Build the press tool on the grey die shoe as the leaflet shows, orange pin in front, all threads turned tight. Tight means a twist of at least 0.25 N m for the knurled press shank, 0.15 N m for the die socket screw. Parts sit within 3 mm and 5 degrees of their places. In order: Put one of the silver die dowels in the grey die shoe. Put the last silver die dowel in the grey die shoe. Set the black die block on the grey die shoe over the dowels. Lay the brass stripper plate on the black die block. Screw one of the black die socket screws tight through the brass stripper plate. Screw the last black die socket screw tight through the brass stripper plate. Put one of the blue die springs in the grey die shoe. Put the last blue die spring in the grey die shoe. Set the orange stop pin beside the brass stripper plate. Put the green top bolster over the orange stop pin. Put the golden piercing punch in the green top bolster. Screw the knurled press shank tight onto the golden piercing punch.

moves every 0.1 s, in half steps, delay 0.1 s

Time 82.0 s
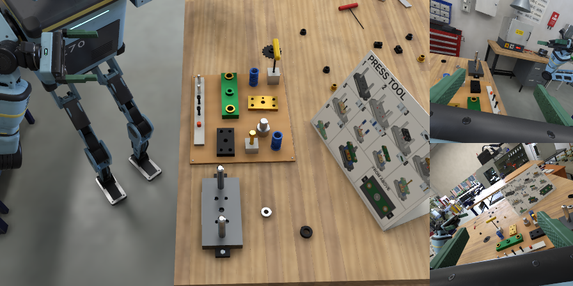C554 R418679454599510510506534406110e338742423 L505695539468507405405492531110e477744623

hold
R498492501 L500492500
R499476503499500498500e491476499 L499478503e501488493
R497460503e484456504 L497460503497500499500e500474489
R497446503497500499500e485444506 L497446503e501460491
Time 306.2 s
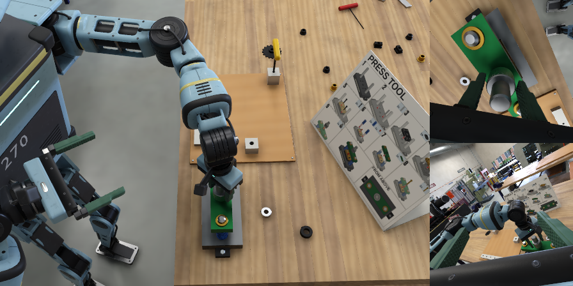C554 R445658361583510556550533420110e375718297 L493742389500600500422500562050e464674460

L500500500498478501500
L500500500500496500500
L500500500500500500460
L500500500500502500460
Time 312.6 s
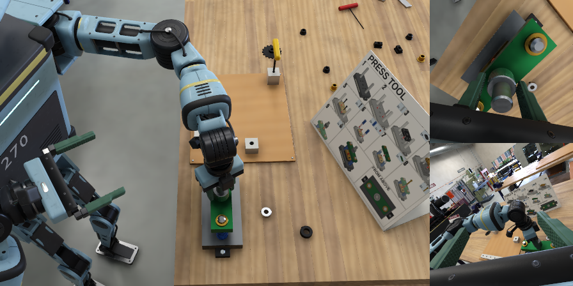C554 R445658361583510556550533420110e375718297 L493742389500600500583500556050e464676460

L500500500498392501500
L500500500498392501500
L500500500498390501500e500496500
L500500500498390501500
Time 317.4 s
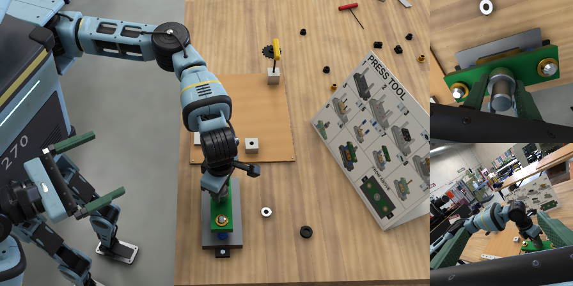C554 R445658361583510556550533420110e375718297 L493742389500600500443500418041e464678460

L498500501502564499500
hold
hold
L500500500500500500500
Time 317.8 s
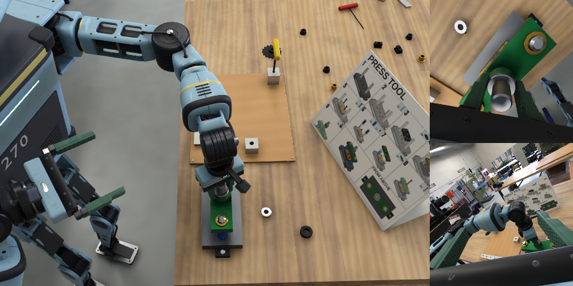C554 R445658361583510556550533420110e375718297 L493742389500600500411500455041e464678461

hold
hold
L498500501500500500510
L498500501500500500509
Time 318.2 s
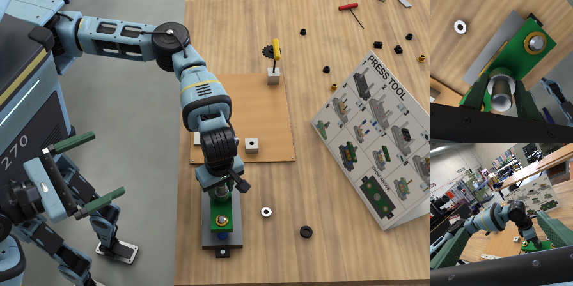C554 R445658361583510556550533420110e375718297 L493742389500600500411500455041e464679460

hold
hold
L502500499500492500500
L502500499500456500500e499494498
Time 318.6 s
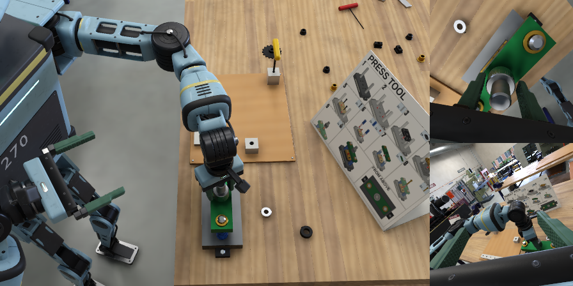C554 R444658361583510556550533420110e375718297 L492742389500600500411500455050e464679461

L500500500500418500500
L500500500500400500500
L500502500498396501500e500496500
L500500500498396501500
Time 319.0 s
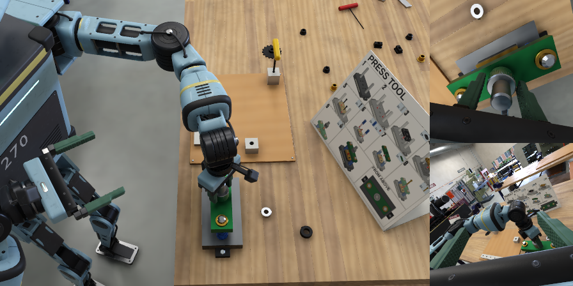C554 R444658361583510556550533420110e375718297 L493742389500600500445500417050e464678460

L500498500500398500500
L500502500500398500500
L500500500498396501500e501496502
L500500500498396501500
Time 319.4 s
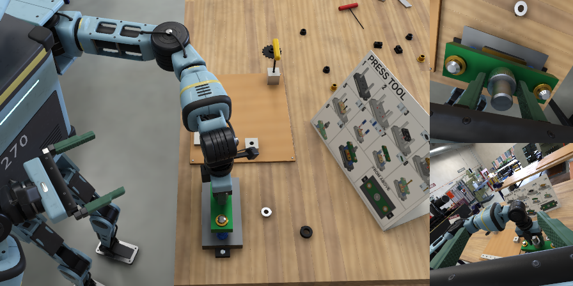C554 R445658361583510556550533420110e375718297 L493743389500600500520500402050e464678460

L500500500500398500500
L500500500500398500500e500496500
L500500500500396500500
L500500500498396501500
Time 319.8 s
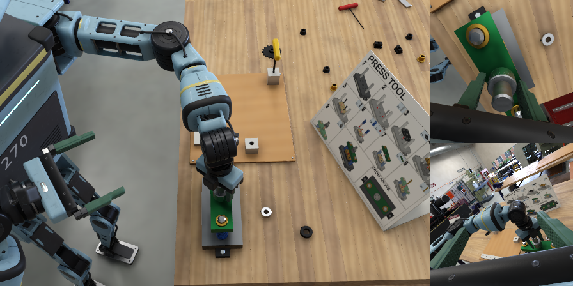C554 R445658361583510556550533420110e375718297 L493743389500600500584500445050e464677460

L500500500498398501500e500494500
L501500502500396500500
L500498500500396500500
L500502500498396501500
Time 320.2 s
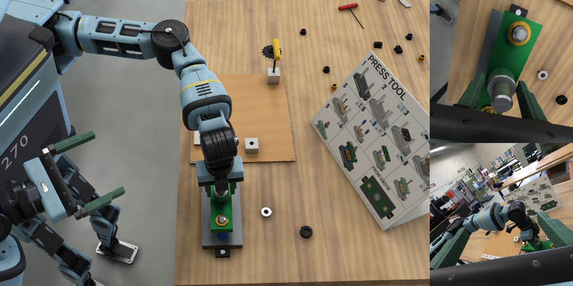C554 R444658361583510556550533420110e375718297 L493742389500600500598500521050e464676460

L500500500498396501500e500494500
L500500500498396501500
L499498498500398500500
L500502500500398500500e500496500
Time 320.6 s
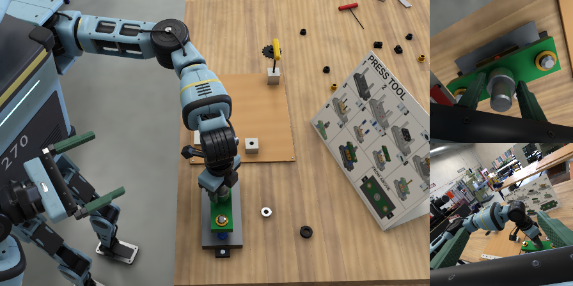C554 R445658361583510556550533420110e375718297 L493742389500600500554500584050e464676460

L500500500498396501500
L500500500498396501500
L500498500497396499500e498494501
L500500500499398498500
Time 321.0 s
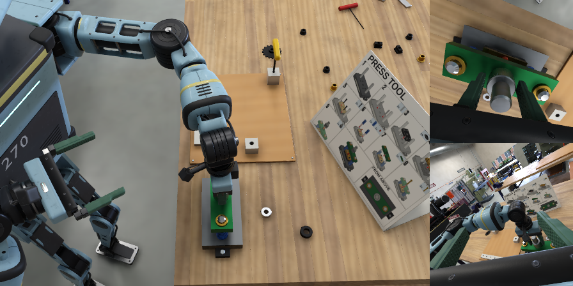C554 R445658361583510556550533420110e375718297 L493743389500600500478500598050e464676460

L500498500498398501500
L498504501499398503500e502496499
L500500500498396501500
L500498500500396500500
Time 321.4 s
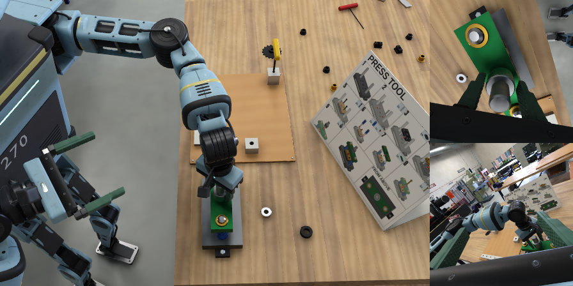C554 R445658361583510556550533420110e375718297 L492743389500600500416500554050e464675460

L500498500500404500500e497494499
L500500500500440500500
hold
L500502500
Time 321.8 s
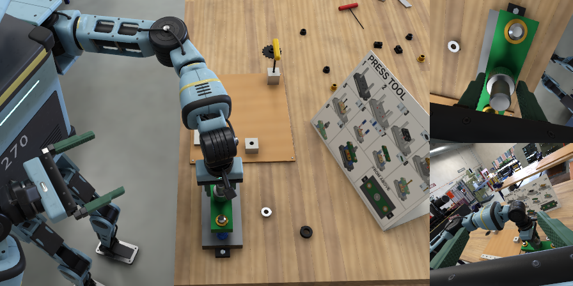C554 R444658361583509556550533420110e375718297 L493742389500600500400500492050e464673460

L500502500500500500460
L500500500500500500460
L500500500500500500460
L499500498500502500490
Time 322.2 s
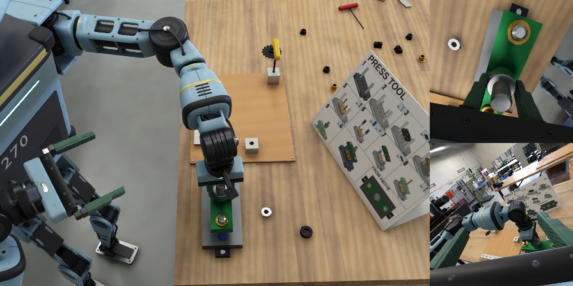C554 R445658361583510556550533420110e375718297 L493743389500600500400500490042e464674460

L497500499500502500490
L498500501499500498490
hold
L500500500
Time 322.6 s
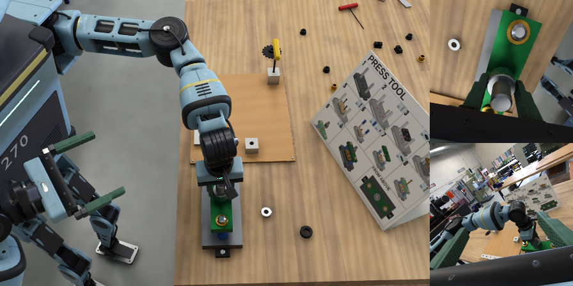C554 R445658361583510556550533420110e375718297 L493743389500600500400500491042e464674460

hold
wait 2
L500500500500546500500
L500500500500592500500
L500500500500608500500e501500502
